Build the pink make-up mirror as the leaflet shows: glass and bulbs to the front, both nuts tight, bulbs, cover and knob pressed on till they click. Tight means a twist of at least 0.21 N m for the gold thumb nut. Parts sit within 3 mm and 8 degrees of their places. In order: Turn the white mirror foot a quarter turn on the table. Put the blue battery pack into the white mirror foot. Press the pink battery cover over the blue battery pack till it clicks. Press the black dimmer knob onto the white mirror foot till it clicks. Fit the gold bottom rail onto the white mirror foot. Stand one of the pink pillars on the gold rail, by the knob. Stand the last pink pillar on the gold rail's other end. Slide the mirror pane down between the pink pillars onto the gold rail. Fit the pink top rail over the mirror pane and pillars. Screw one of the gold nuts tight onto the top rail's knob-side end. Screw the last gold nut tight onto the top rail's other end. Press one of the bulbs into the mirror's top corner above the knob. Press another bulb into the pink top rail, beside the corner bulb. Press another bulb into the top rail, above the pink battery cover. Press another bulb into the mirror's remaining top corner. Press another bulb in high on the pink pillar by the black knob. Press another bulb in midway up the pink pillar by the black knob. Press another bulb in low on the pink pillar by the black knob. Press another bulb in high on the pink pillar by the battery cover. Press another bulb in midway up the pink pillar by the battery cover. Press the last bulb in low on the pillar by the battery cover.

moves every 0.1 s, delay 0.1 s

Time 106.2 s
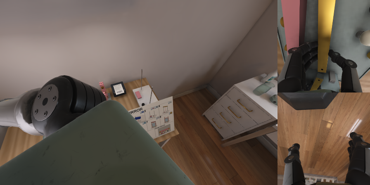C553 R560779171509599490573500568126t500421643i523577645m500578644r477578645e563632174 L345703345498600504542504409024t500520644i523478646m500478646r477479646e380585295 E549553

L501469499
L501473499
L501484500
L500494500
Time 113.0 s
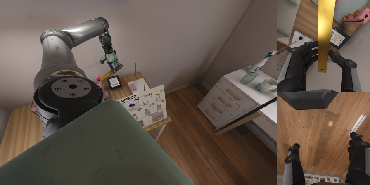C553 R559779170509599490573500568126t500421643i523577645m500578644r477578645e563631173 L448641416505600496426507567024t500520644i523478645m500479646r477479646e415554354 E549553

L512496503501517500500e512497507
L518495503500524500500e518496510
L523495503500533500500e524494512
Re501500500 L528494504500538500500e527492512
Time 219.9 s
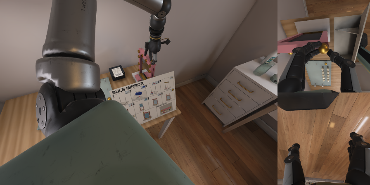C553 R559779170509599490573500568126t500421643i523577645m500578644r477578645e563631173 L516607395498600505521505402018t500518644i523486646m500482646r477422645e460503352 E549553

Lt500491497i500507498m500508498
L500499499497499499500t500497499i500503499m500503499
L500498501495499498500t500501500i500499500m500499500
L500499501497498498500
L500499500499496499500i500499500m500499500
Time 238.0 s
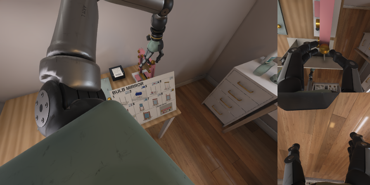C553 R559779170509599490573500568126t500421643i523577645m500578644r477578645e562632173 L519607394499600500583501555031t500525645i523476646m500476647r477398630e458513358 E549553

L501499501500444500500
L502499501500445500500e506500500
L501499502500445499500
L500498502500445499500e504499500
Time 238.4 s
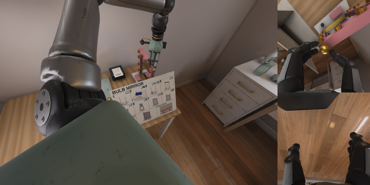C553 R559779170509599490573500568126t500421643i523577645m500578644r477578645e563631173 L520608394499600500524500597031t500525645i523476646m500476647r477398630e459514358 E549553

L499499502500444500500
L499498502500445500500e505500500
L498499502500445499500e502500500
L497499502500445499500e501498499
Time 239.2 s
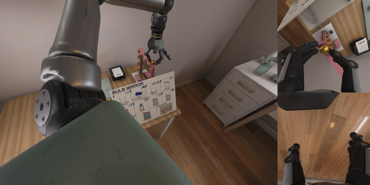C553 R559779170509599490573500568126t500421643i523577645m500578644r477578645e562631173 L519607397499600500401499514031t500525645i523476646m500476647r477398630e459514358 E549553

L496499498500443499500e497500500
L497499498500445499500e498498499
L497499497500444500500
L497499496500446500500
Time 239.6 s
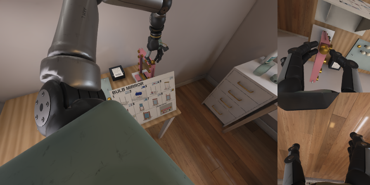C553 R559779170509599490573500568126t500421643i523577645m500578644r477578645e563631173 L518607397499600500424499435031t500525645i523476646m500476647r477398630e457514358 E549553

L498499497500455500500
L498499497500467500500e499500500
L499499498500482500500
hold
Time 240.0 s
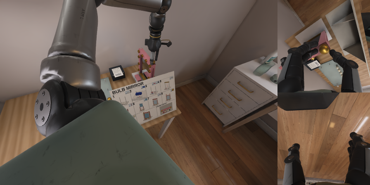C553 R559779170509599490573500568126t500421643i523577645m500578644r477578645e563631173 L517607396499600500482499402031t500525645i523476646m500476647r477398630e456515359 E549553

hold
hold
L499499499500501500500t500499500i500501500m500502500
L499500499500502500500t500495500i500504500m500505500
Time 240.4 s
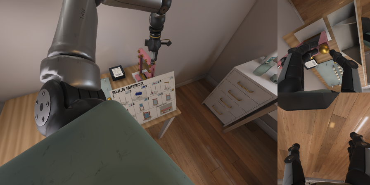C553 R559779170509599490573500568126t500421643i523577645m500578644r477578645e563631173 L517607396499600499486499401031t500525645i523476646m500476647r477398630e456515359 E549553

L500499499500503500500
L500499498500503500500t500495500i500504500m500505500
L500499499501503500500t500498500i500504500m500505500
L500499499501504500500t500501500i500504500m500500499
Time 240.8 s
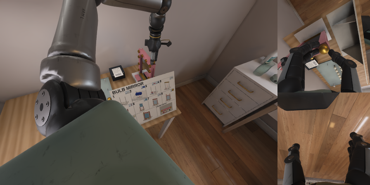C553 R559779170509599490573500568126t500421643i523577645m500578644r477578645e563631173 L517607396499600499482499402023t500521645i523481646m500480647r477398630e456515359 E549553

L500499499500506500500i500504501
L500499499500507500500i500504501
L500499499500510500500i500505500
L499499499500515500500i500506500m500499501
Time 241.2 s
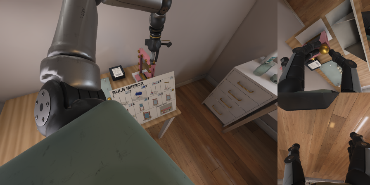C553 R559779170509599490573500568126t500421643i523577645m500578644r477578645e563631173 L517607396499600500473500404025t500523645i523485647m500480646r477398630e456514358 E549553

L500499500500531500500i500506500
L502499501500547500500t500499500i500501500
L502499501500554500500t500495499i500504498m500503499
L502499501500555500500t500490497i500506497m500507498r500503503
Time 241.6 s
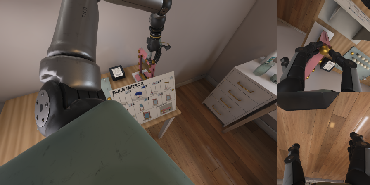C553 R559779170509599490573500568126t500421643i523577645m500578644r477578645e563631173 L518608396499600500427499431026t500523645i523489647m500479647r477398630e458512357 E549553

L503499500500556500500t500488496i500508496m500509497r500507506
L504498499501556500500r500508506
L504498499501555500500r500507506e507495497
L504498498500556500500t500489496i500505498r500506505e505500500
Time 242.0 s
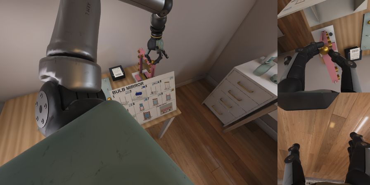C553 R559779170509599490573500568126t500421643i523577645m500578644r477578645e563631173 L519608397499600500400499508021t500521645i523492645m500482646r477405636e462507355 E549553

L503498497500556500500r500507504e503501501
L503498496500556500500r500504503e502501500
L503498496500556500500e502500500
L503498495500556500500e501501500
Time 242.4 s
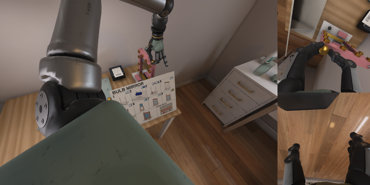C553 R559779170509599490573500568126t500421643i523577645m500578644r477578645e563631173 L520608396499600500440499580021t500520645i523492645m500482646r477413641e463507354 E549553

L502498495500556500500e500501500
L501498494500555500500e500499500
L501498494500555500500e499500500
L500498494500556500500e499499499
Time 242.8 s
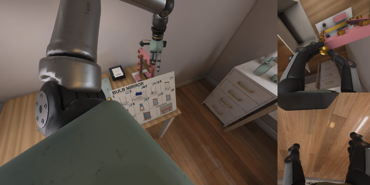C553 R559779170509599490573500568126t500421643i523577645m500578644r477578645e563632173 L520608395499600500520500598021t500521645i523492645m500482646r477411640e462507354 E549553

L499498494500555500500e498500500
L498498494500556500500e499498499
L498498495500556500500e498500500
L497498495500556500500e499500500
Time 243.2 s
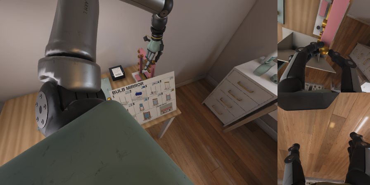C553 R559778170509599490573500568126t500421643i523577645m500578644r477578645e563631173 L519608394499600500586501551021t500520645i523492645m500482646r477411640e461506354 E549553

L497498496500556500500e499500500
L497498497500556500500e500499500
L496498498500555500500e500499500
L496498498500556501500e503496498
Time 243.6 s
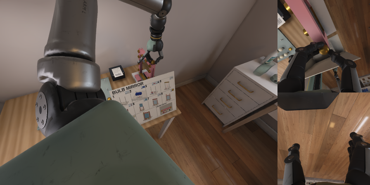C553 R559779170509599490573500568126t500421643i523577645m500578644r477578645e562631173 L517608394500600500591500459021t500520644i523492645m500481646r477411640e459506354 E549553

L497498499500555501500e507493495
L497498500500554500500
L497498500500545500500
L498498500500533500500
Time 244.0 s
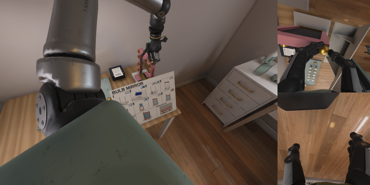C553 R559779170509599490573500568126t500421643i523577645m500578644r477578645e563631173 L517608395499600500543500410021t500520644i523492646m500481646r477411640e461503352 E549553

L498498499500518500500
L498498499500506500500i500504499m500509498
hold
hold
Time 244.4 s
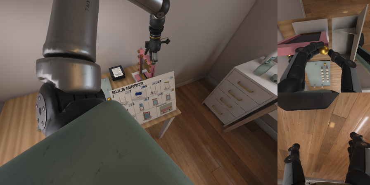C553 R559779170509599490573500568126t500421643i523577645m500578644r477578645e563631173 L517608395499600500520500402021t500520644i523491646m500481646r477411640e463501350 E549553

Lt500492498i500504499m500507498
L499499498500498500500t500497499i500501499m500502499
L498499498500497500500t500501500i500499500m500499500
L498499498500495500500
L498499498500486500500t500501500i500499500
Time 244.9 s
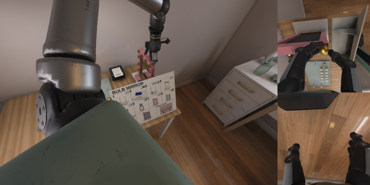C553 R559779170509599490573500568126t500421643i523577645m500578644r477578645e563631173 L517607395499600500523500403024t500521645i523490646m500479647r477411640e463501351 E549553

L499499497500476500500t500501500i500499500m500499500
L499499497500462500500t500503500i500496500m500497500
L499499496500450500500t500505500i500491500m500494500r500496497e493513509
L500499496500445500500i500486500m500496500r500491493
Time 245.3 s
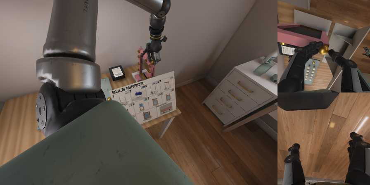C553 R559779170509599490573500568126t500421643i523577645m500578644r477578645e563631173 L517607394499600500562501422028t500523645i523488646m500477647r477411640e461503352 E549553

L501499497500444499500t500502500i500485500m500499500
L503499498500444500500i500492500m500502500r500494495
L503499498500445500500i500499500
L503500498500444500500r500496497
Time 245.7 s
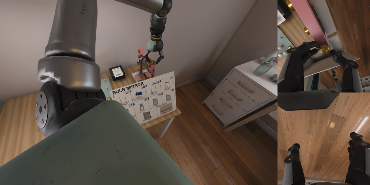C553 R559779170509599490573500568126t500421643i523577645m500578644r477578645e563631173 L518607394499600500600501494032t500526645i523474646m500476647r477407637e459508355 E549553

L503499499500445500500r500489491e499513507
L502499500500446500500r500490492
L502499501500444499500r500496496
L502499501500444500500r500498498e504504501
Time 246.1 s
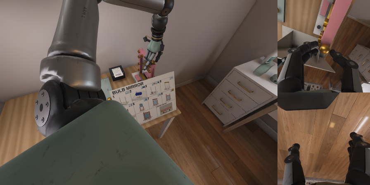C553 R559779170509599490573500568126t500421643i523577645m500578644r477578645e562632173 L519608394499600500572501570031t500526645i523476646m500476647r477399630e458513358 E549553

L501499501500444500500
L502499502500445500500e506500500
L500499502500444500500
L499498502500445500500e503500500
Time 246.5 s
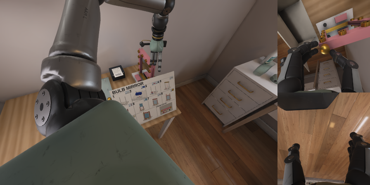C553 R559779170509599490573500568126t500421643i523577645m500578644r477578645e563631173 L520608395499600500495500600031t500526645i523476646m500476647r477398629e459514358 E549553

L498499503500446500500
L498499502501445500500e502500500
L498499501501444500500e501500500
L497499501500445499500e500498499
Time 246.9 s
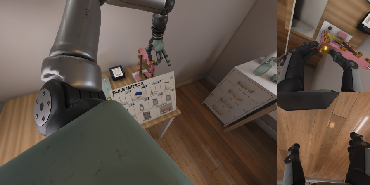C553 R559779170509599490573500568126t500421643i523577645m500578644r477578645e563631173 L520608396498600500423499564031t500526645i523476646m500476647r477397629e460514358 E549553

L496499500500444499500
L496498499500444500500e499500500
L496499499500444500500e500499500
L497499499500445500500e500498499
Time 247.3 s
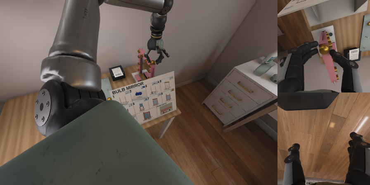C553 R559779170509599490573500568126t500421643i523577645m500578644r477578645e562632173 L518608397499600500403499475031t500526645i523476646m500476647r477397629e459514358 E549553

L497499498500446499500
L497499497500456499500e498499499
L497499498500467500500
L499498498500482500500
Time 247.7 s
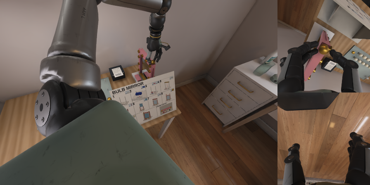C553 R559778170509599490573500568126t500421643i523577645m500578644r477578645e563631173 L517607396499600500440499420031t500526645i523476646m500476647r477397629e457513358 E549553

hold
hold
hold
L500499499500501500500t500497500i500503500m500504500
L499500499500502500500t500495500i500504500m500506500
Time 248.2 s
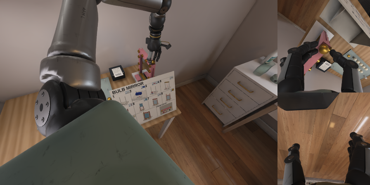C553 R559778170509599490573500568126t500421643i523577645m500578644r477578645e563631173 L517607396499600499444499417031t500526645i523476646m500476647r477397629e457514358 E549553

L499500499500502500500i500504500m500506500
L499499499501503500500t500495500i500504500m500506499
L500499499501504500500t500498500i500504500m500501499
L500499499500504500500t500501500i500504500
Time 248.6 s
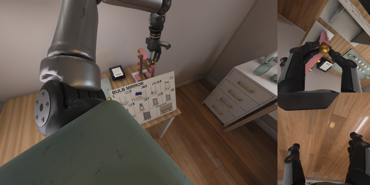C553 R559778170509599490573500568126t500421643i523577645m500578644r477578645e563631173 L517607396499600500442499419023t500522645i523481646m500481647r477397629e457514358 E549553

L500499499500505500500t500501500i500504501
L500499499500507500500i500504501
L500499499500510500500i500505500
L500499499500515500500i500506500
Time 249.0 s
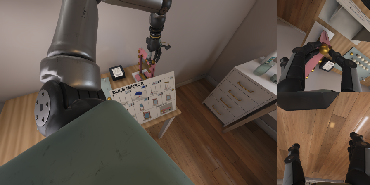C553 R559778170509599490573500568126t500421643i523577645m500578644r477578645e563631173 L517607396499600500435499424024t500523645i523485647m500481647r477397629e457513358 E549553

L501499499500531500500i500506499
L502499499500546500500t500498499i500501499
L503499499500552500500t500495498i500503498m500503499r500502502
L503499499500555500500t500491497i500505497m500506498r500506505
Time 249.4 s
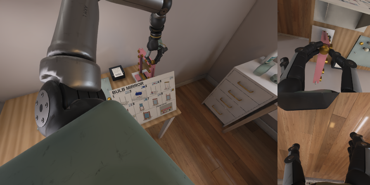C553 R559778170509599490573500568126t500421643i523577645m500578644r477578645e563631173 L518608397499600499409499459024t500523645i523489647m500481646r477397629e459511357 E549553

L503498499501556500500t500489496i500507497m500508497
L503498498501555500500r500506505e506494497
L503498497500555500500r500506505e502501501
L503498497500555500500i500505498m500507498r500506505e502501501
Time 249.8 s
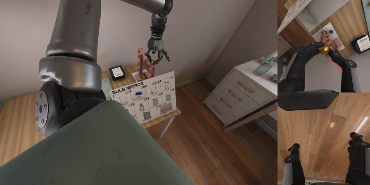C553 R559779170509599490573500568126t500421643i523577645m500578644r477578645e563631173 L519608397499600500408499539021t500521644i523491646m500482646r477403634e462507355 E549553

L502498496500555500500r500507505e502500500
L502498495500555500500t500490497r500504503e501500500
L501498495500555500500e501499499
L501498495500555500500e499500500
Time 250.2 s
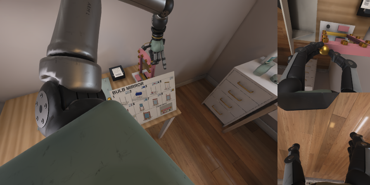C553 R559779170509599490573500568126t500421643i523577645m500578644r477578645e562632173 L520608395499600500467500594021t500521644i523491645m500482646r477410639e462507355 E549553

L500498494501554500500e500498499
L499498494501555500500e498499499
L499498495500555500500e499500499
L498498495500554500500e499500500
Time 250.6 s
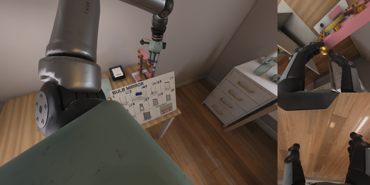C553 R559779170509599490573500568126t500421643i523577645m500578644r477578645e563631173 L520608394499600500548500588021t500521645i523491646m500482646r477410640e461507354 E549553

L498498495500554500500e499498499
L497498496500555500500e499499500
L497498497500554500500e498501501
L496498497500554500500e499500500
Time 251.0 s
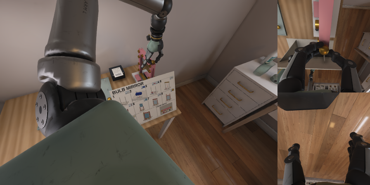C553 R559779170509599490573500568126t500421643i523577645m500578644r477578645e563631173 L519608394500600500597500525021t500521645i523491646m500482646r477411640e460506354 E549553

L496498498501555501500e500500500
L496498498501554501500e501499499
L497498499500555500500e504495497
L497498500500554500500
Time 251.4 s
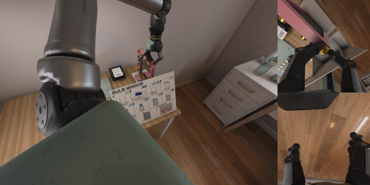C553 R559779170509599490573500568126t500421643i523577645m500578644r477578645e563631173 L517608394499600500585501447021t500520644i523491646m500482646r477411640e459506354 E549553

L497498500500544500500i500505499m500509497r500501500
L498498499500532500500
L498498499500518500500
Lt500490497i500506498m500510497r500504502
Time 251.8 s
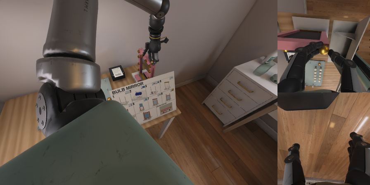C553 R559779170509599490573500568126t500421643i523577645m500578644r477578645e562631173 L517608395500600500533500406021t500520644i523490646m500481646r477412640e461502351 E549553

Lr500506503
Lr500506503
Lt500493497i500505498m500507497
Lt500498499i500502499m500503499r500498499
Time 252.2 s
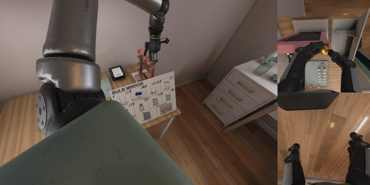C553 R559779170509599490573500568126t500421643i523577645m500578644r477578645e562631173 L517608395500600500527500404021t500520645i523490647m500481646r477418643e462502351 E549553

Lt500501500i500499500m500499500r500496498
L499498498500497501500
L499499498500494501500t500501500i500499500m500499500
L499499498500487500500i500499500m500499500
L499499497500477500500t500503500i500497500m500497500
